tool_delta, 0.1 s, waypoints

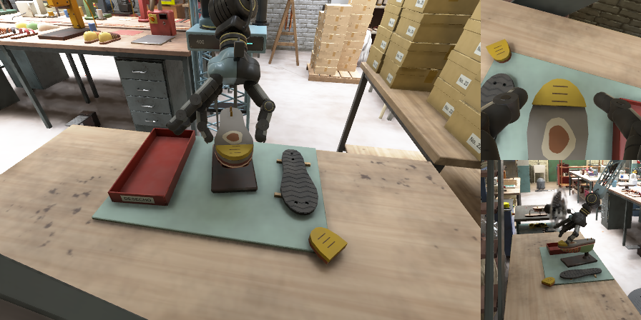R -9 267 432, 2 75 -66, -100 -3 -7, 88, tips 0 -56 176, 30 124 158, 0 55 178, -30 125 157. Camera 458, 1 62 78, 100 -1 0

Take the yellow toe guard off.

R499499501500499500501t500500500i500501499m500500500r500500500
